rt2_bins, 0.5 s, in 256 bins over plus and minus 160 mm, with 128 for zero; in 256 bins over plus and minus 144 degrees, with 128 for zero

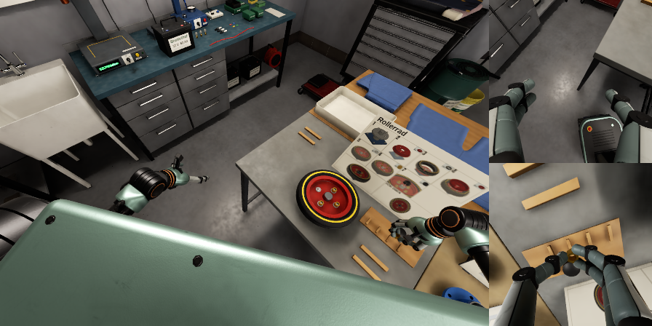R 358 -520 79, 0 0 -100, 81 59 0, 6, tips 0 -12 144, 12 10 146, -12 11 146. L 402 299 151, 60 -11 -79, -18 -98 0, 107, tips 0 63 145, 12 -61 147, -12 -62 147. Base. Camera 117 15 797, 50 12 -86, 23 -97 0

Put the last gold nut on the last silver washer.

0 171 223 160 128 128 179 255 128 128 128 128 128 128 128 127 128 128 128 128 128 128 128 39 128 128 128 128 128 128 128 128 128 128 128 128
